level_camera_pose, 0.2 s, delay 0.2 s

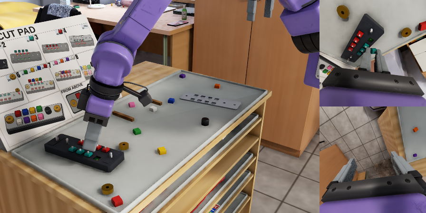R 371 241 1281, 0 100 0, -77 0 -63, 94. L -154 393 640, -31 95 -1, -1 -1 -100, 15. Base. Camera 469, 0 43 90, 100 1 0
R593560570500600500423500437094 L461598410469595499499499400015 B500500500

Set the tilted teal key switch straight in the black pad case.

L457607402502596471498471404000
